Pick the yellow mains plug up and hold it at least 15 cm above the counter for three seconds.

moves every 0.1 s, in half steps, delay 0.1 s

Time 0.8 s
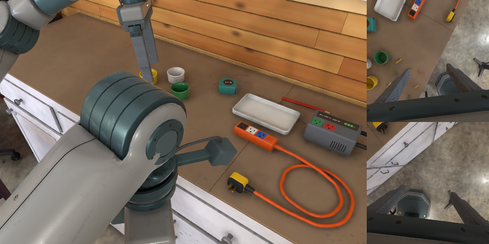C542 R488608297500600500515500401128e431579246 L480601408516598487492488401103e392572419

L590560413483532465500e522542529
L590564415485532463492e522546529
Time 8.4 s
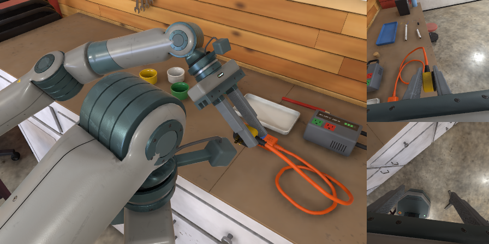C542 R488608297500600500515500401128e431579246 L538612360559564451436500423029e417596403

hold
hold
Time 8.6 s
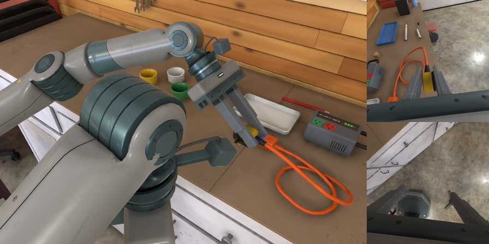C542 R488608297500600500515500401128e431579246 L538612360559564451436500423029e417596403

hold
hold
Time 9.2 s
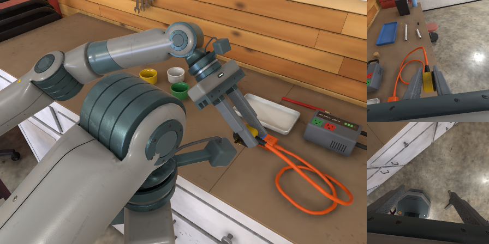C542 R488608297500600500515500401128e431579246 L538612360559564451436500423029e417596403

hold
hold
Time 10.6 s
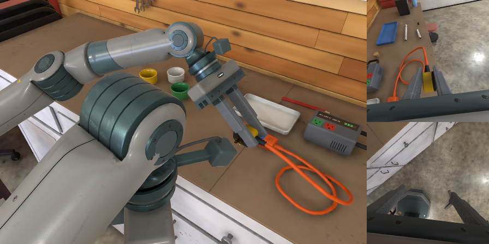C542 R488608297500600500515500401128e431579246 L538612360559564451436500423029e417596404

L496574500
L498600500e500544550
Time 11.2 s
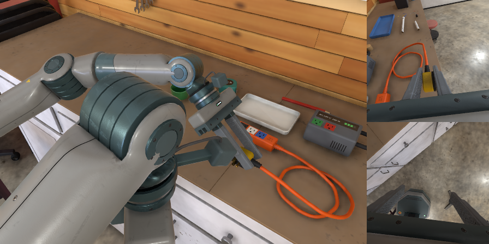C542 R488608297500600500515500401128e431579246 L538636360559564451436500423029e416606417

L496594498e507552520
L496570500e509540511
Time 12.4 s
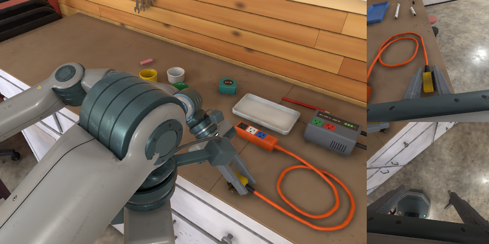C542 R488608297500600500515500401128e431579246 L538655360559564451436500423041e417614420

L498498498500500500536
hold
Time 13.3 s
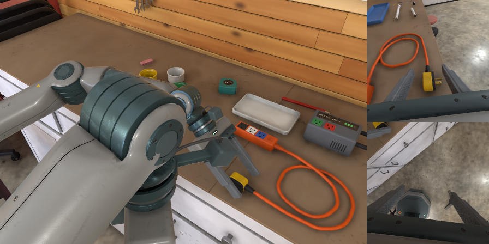C542 R488608297500600500515500401128e431579246 L536650362559564451436500423077e414610423

L456386531e469444514
L462396529
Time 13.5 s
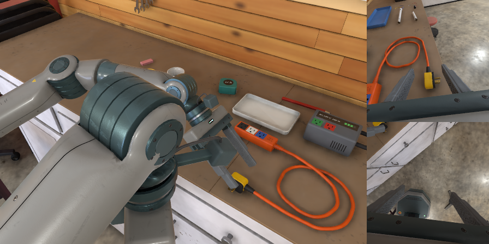C542 R488608297500600500515500401128e431579246 L533641365559564451436500423077e411605425

L470420522
L481450513
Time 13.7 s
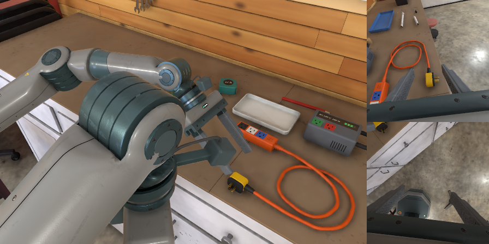C542 R488608297500600500515500401128e431579246 L529632367559564451436500423077e408601426

L488474507
hold
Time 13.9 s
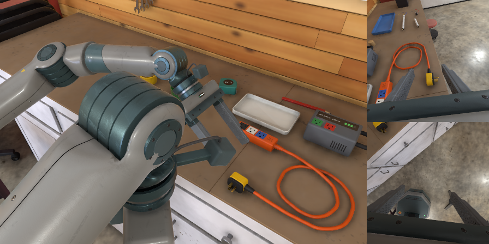C542 R488608297500600500515500401128e431579246 L528628368559564451436500423077e408600426

hold
hold
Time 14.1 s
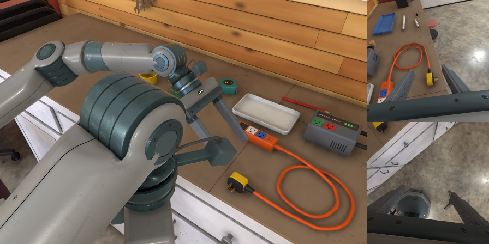C542 R488608297500600500515500401128e431579246 L528628369559564451436500423077e408600426

hold
hold
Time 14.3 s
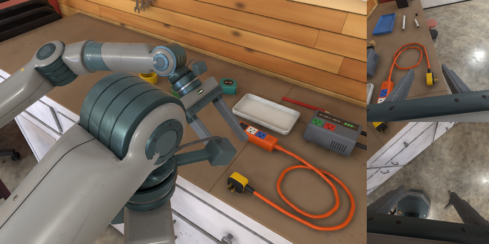C542 R488608297500600500515500401128e431579246 L528628369559564451436500423077e407600426

hold
hold
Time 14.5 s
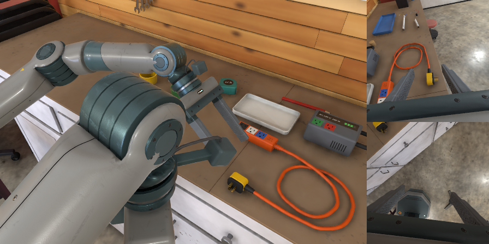C542 R488608297500600500515500401128e431579246 L528628369559564451436500423077e407600426

hold
hold
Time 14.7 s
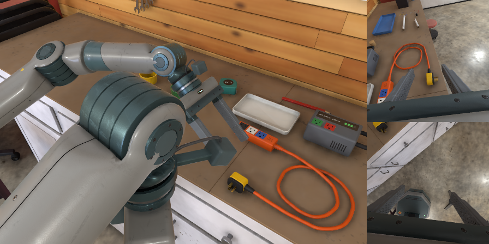C542 R488608297500600500515500401128e431579246 L528628369559564451436500423077e407600426

hold
hold
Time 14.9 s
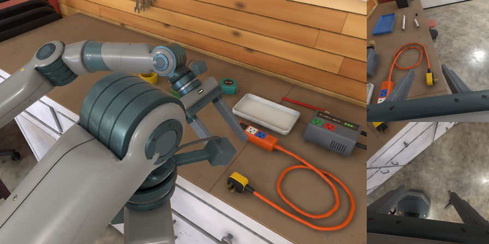C542 R488608297500600500515500401128e431579246 L528628369559564451436500423077e407600426

hold
hold
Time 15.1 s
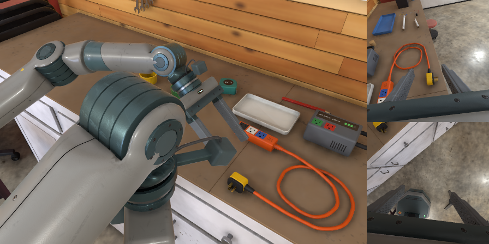C542 R488608297500600500515500401128e431579246 L528628369559564451436500423077e408600426

hold
hold
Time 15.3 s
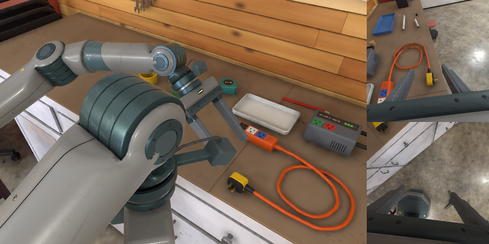C542 R488608297500600500515500401128e431579246 L528628369559564451436500423077e408600426

hold
hold
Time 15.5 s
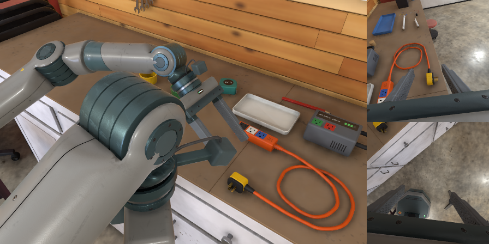C542 R488608297500600500515500401128e431579246 L528628369559564451436500423077e408600426

done
